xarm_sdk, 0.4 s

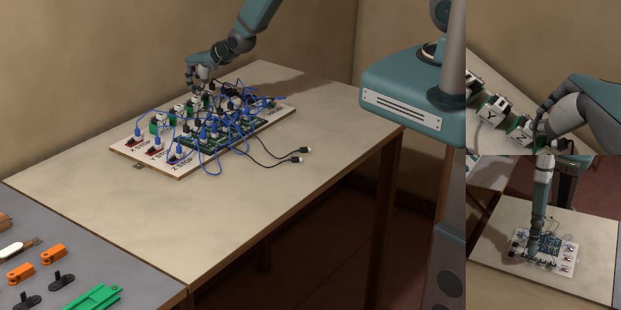R 761 127 100, 23 5 -97, 96 14 24, 5, tips 15 31 125, 16 58 127, 7 45 65. Base. Camera -654 1175 867, 67 -56 -49, -64 -76 -1
arm.set_servo_cartesian([761.1, 127.4, 100.4, 166.4, -0.8, 98.3])
arm.set_gripper_position(46)
arm.move_thumb(15.0, 31.3, 125.4)
arm.move_index(15.6, 58.4, 126.9)
arm.move_middle(6.7, 44.6, 65.0)
base.move(0.0, 0.0, 0.0)

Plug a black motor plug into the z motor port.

arm.set_servo_cartesian([758.5, 130.1, 94.9, 166.5, -0.9, 98.5])
arm.set_gripper_position(0)
arm.move_thumb(16.3, 42.1, 122.8)
arm.move_index(17.3, 47.5, 123.7)
arm.move_middle(6.7, 44.6, 64.7)
